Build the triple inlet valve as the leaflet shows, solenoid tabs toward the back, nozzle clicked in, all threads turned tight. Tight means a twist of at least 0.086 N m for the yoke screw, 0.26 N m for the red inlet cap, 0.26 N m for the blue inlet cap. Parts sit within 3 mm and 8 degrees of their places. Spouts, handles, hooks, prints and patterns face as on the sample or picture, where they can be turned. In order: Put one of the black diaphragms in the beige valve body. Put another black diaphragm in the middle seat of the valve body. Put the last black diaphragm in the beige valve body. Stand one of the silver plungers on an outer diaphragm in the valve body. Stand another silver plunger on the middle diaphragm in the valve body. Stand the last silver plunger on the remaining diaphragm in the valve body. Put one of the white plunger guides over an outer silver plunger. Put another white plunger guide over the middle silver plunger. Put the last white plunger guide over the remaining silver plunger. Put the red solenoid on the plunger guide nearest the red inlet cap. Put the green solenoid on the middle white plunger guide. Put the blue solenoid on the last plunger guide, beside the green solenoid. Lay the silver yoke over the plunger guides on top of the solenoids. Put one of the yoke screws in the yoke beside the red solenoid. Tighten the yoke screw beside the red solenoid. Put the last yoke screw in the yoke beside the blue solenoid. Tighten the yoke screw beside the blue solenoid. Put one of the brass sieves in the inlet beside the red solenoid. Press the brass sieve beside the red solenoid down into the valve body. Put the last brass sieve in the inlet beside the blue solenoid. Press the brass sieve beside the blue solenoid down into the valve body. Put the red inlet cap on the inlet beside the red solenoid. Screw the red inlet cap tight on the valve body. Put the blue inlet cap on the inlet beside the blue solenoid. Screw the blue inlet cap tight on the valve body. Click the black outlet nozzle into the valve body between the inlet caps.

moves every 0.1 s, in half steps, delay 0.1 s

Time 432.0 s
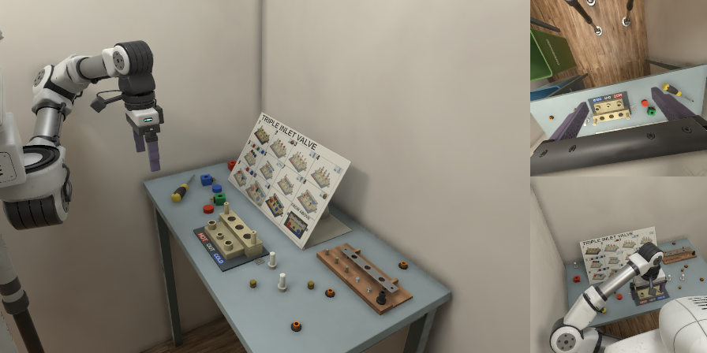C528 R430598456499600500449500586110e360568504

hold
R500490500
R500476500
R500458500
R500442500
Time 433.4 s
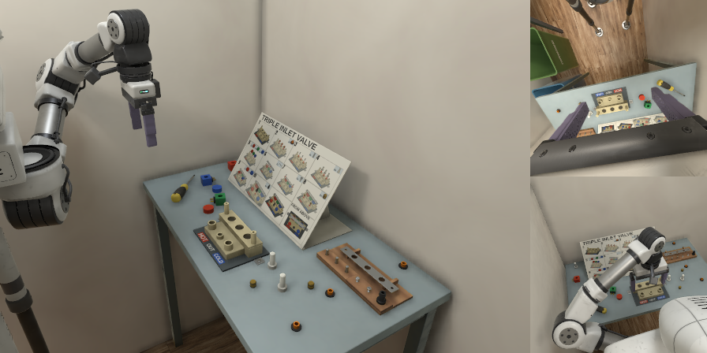C528 R430583456500600500449500586110e364563502

hold
hold
hold
B502498500
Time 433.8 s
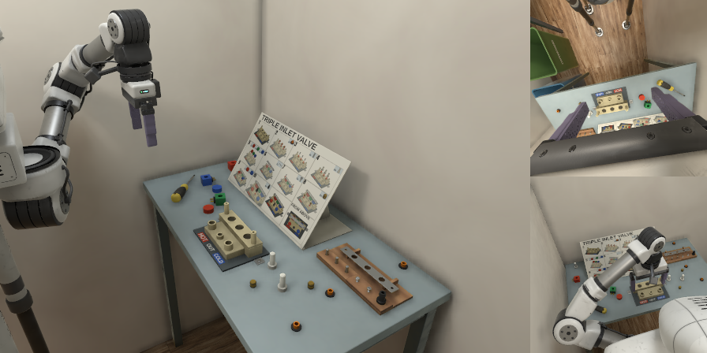C528 R430583455500600500449500586110e367566504

B507492500
B514483500
B522474500
B527468500
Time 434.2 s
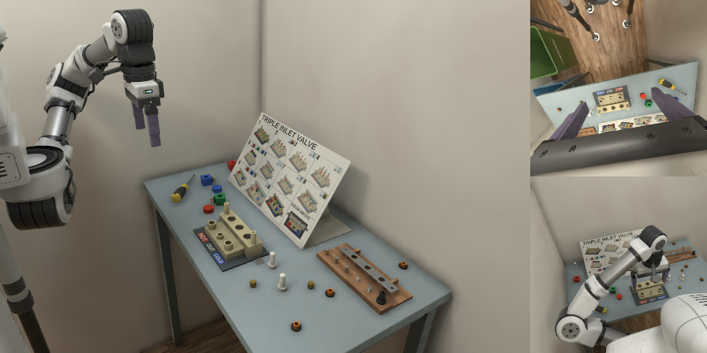C528 R436583454500600500449500586110e375566502

B530465500
B529465500
B526469500
B521475500
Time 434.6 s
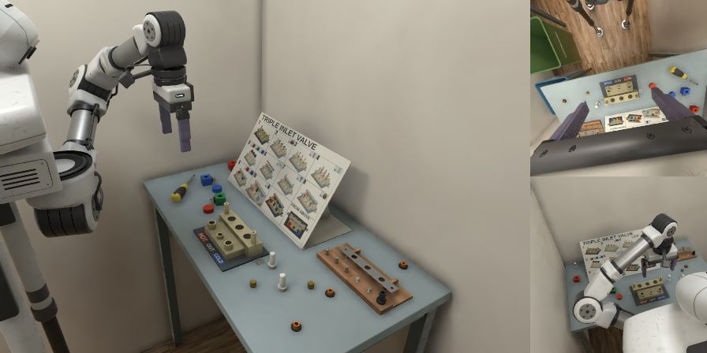C528 R452583448499600500449500586110e389566497

B514484500
hold
hold
hold
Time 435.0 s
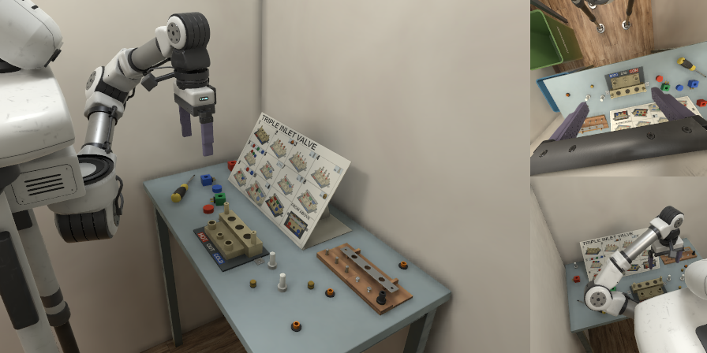C528 R462583445499600500449499586110e399566494

R507500497500498500460 B501499500
R518504493500498500460
R533518486500494500460
R551536479500490500460
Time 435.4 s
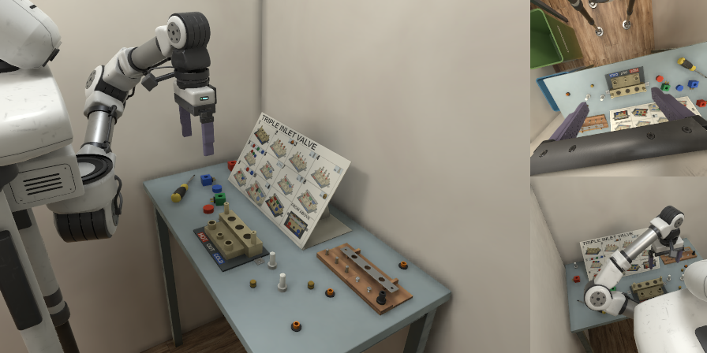C528 R463583444499600500448499586109e400565493

R566552471500486500460
R577562467500484500460e565494498
R581566466500484498460e585512503
R582568464500484498460e602532509
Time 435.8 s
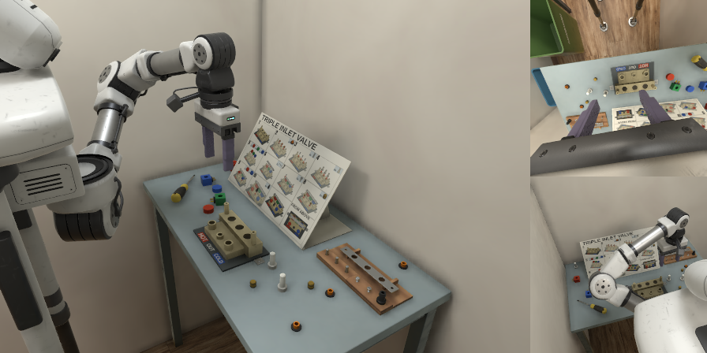C528 R476593439499600500440499580070e410563492

R582568464498482498467e595528501
R582568464498482498500e594530495
R582566464500484498500e595536491
R582568464500484498500
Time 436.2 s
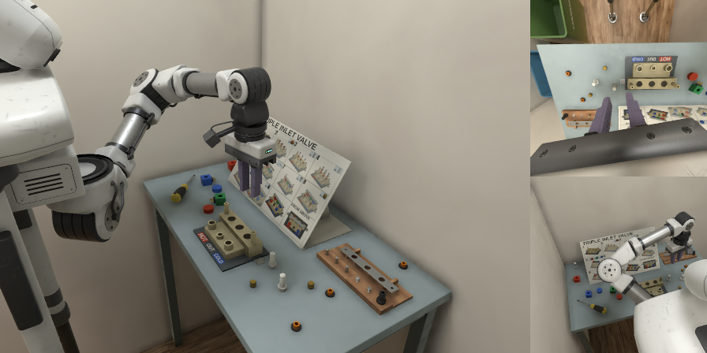C528 R493608431499600500431499572026e431568493

R581570466500484498500
R581568466498484498500e581536478
R581568466498484498500e585556479
R579572466500484500500e580550472
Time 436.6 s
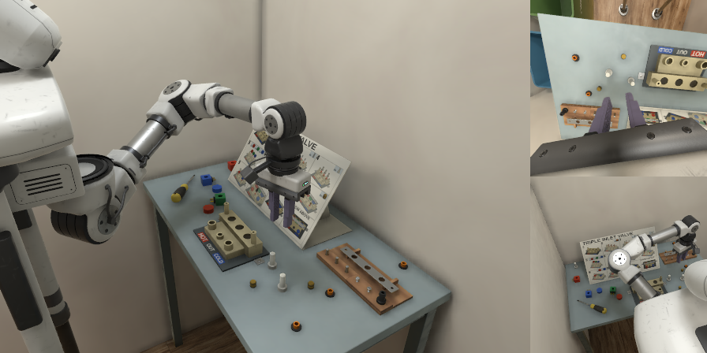C528 R513624423500600500422500563026e453578487

R578574465500484500500
R575572467500484498500
R568572472500486498500
R557568476498488498500
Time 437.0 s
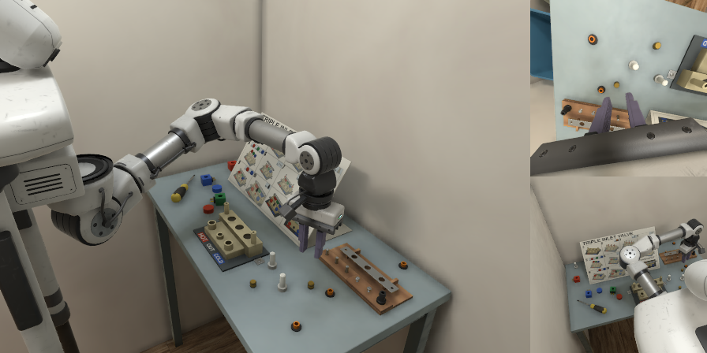C528 R529639416499600501415499553026e468585479

R540560483498492498500
R524550490500496498500
R511536496
R504522499
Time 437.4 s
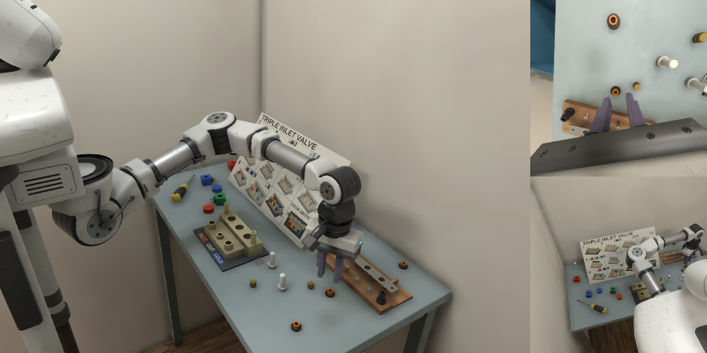C528 R536650413500600501413499549026e472590477

R500510500
R500504500
hold
hold
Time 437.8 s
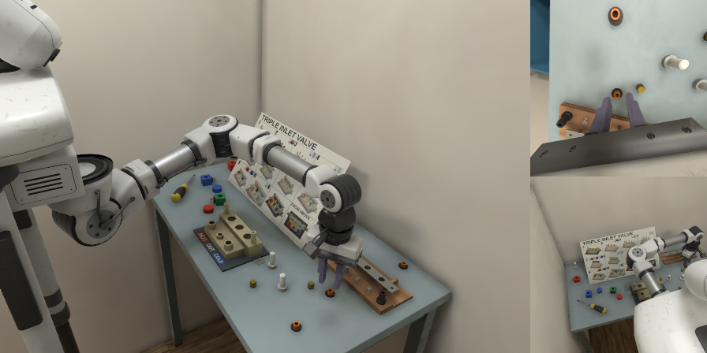C528 R536654413500600501413500549026e473591477

hold
R502510498500498500500
R504522499500498502500
R504524499
R502520498
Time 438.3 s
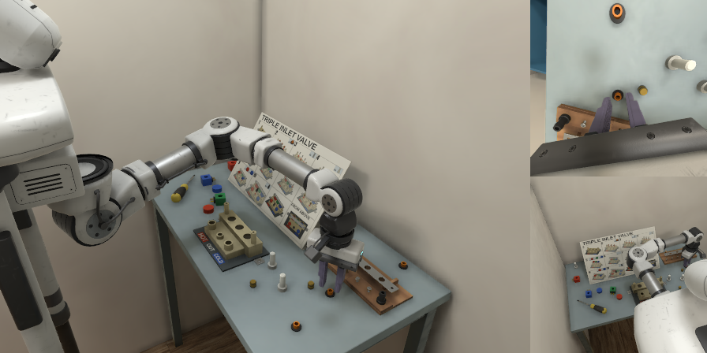C528 R537656413499600501412499548026e473592476

R500514500
R500510500
R500506500
hold
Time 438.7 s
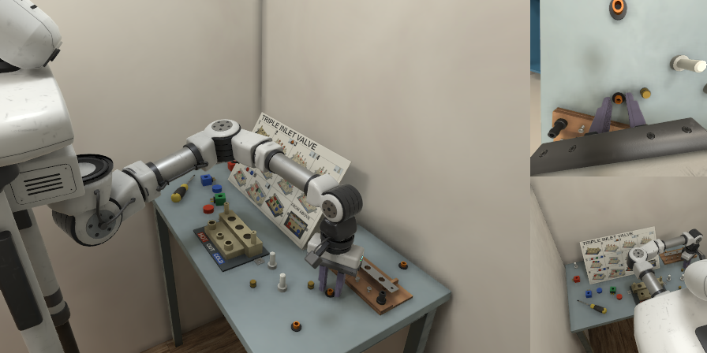C528 R537659413499600501412499548026e474594476

hold
hold
R500500500500500500482
hold
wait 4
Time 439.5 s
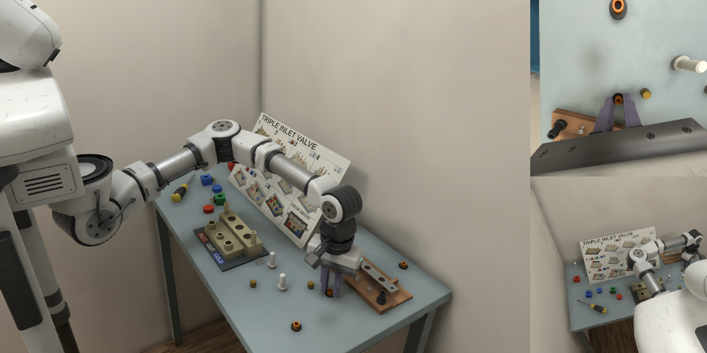C528 R537659413499600501412499548013e474594476

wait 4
R500490502
R499478506
R492470523500496500500
R482468545500494500500
